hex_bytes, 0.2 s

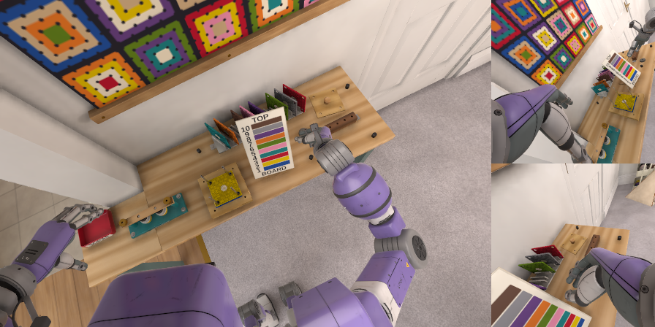R 56 772 358, -67 66 33, 69 41 59, 12, tips 15 34 124, 24 60 126, 6 60 126, -10 40 66. L -427 520 34, -7 98 16, -18 14 -97, 96, tips 15 12 123, 21 -106 124, 4 -106 125, -13 -107 122. Base. Camera 926, -15 93 34, 99 16 0

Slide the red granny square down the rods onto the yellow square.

85597F88276083C702E0C800800800800800800800800800800800800800800800800800800000800800800800800800800800800800800800800800800
